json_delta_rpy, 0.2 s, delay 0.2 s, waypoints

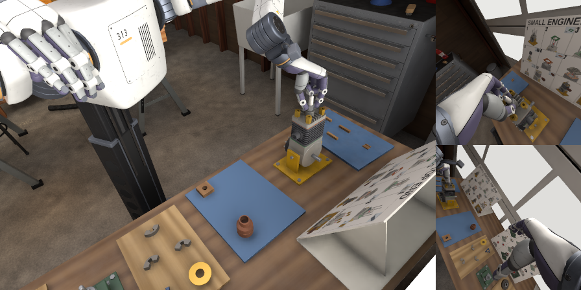R 293 -346 494, 0 0 -100, 100 0 0, 96, tips 15 -12 123, 21 106 124, 4 106 125, -13 107 122, -28 104 102. L 587 72 229, 13 -16 -98, -78 -63 0, 6, tips 15 -32 124, 15 -63 125, 6 -44 73, -10 -40 65, -21 -39 59. Base. Camera 659 -577 668, -37 65 -67, 91 41 -10

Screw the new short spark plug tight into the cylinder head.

{"right": {"position": {"x": -0.7, "y": 1.9, "z": 0.0}, "rotation": {"roll": -0.1, "pitch": 0.0, "yaw": 0.0}}, "left": {"position": {"x": 0.6, "y": 1.0, "z": -0.1}, "rotation": {"roll": -0.5, "pitch": 0.0, "yaw": -45.4}, "grip": 0.00, "thumb": {"thumb_x": 1.1, "thumb_y": -12.7, "thumb_z": -3.8}, "index": {"index_x": 2.5, "index_y": 14.0, "index_z": -4.5}, "middle": {"middle_x": 0.1, "middle_y": 0.2, "middle_z": -5.0}, "ring": {"ring_x": 0.0, "ring_y": 0.0, "ring_z": -4.3}, "little": {"little_x": 1.0, "little_y": 0.0, "little_z": -3.6}}, "base": {"forward": 0.1, "left": 0.0, "turn_left": 0.0}}
